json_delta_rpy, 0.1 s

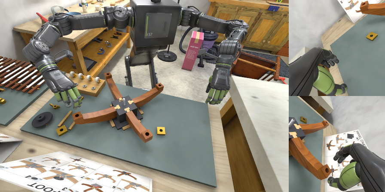R 505 -497 953, 31 1 -95, 74 63 25, 46, tips 15 17 125, 23 77 125, 6 77 126, -10 40 66, -21 39 60. L 584 104 943, 1 1 -100, -86 51 0, 59, tips 15 -10 124, 21 -83 125, 4 -84 125, -12 -84 122, -27 -83 111. Base. Camera 922 -345 1385, -65 24 -72, 28 96 7

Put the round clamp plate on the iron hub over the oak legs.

{"right": {"position": {"x": -5.6, "y": -14.3, "z": 0.0}, "rotation": {"roll": 1.3, "pitch": 1.2, "yaw": -3.7}, "grip": 0.48}}
